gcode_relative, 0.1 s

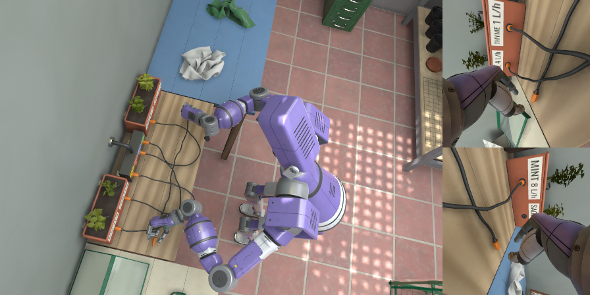R 538 -308 61, 7 -76 -64, 100 7 2, 15, tips 15 26 124, 15 68 125, 7 44 74, -10 40 66. L 536 325 59, 8 76 -64, -100 9 -2, 15, tips 15 -25 125, 15 -68 125, 6 -43 74, -10 -40 66. Base. Camera 417 487 1541, -4 -39 -92, -97 -21 13

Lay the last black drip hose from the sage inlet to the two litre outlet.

T1 G91 G1 X0.8 Y0.4 Z-4.2 A0.3 B-0.4 C-0.6 S15.0
T2 G91 G1 X0.2 Y-0.5 Z-3.6 A0.1 B-0.5 C0.6 S15.1
